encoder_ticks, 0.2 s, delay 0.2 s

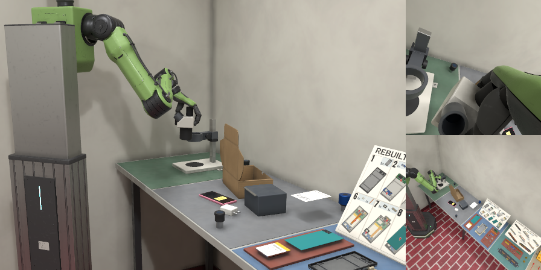R joints -7 36 125 -110 79, 364 -380 249, -4 1 -100, 31 -95 -2, 66, tips 15 -1 125, 20 80 125, 4 80 125, -12 80 121. Torso joints 880. Base. Camera -1427 -1038 561, 93 30 -19, 31 -95 0
1964,2456,3475,791,2944,66,15,-1,125,20,80,125,4,80,125,-12,80,121,880,0,0,2048

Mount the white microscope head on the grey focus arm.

2107,2410,3422,793,2719,51,14,33,123,20,62,122,4,69,123,-12,76,121,880,0,0,2048
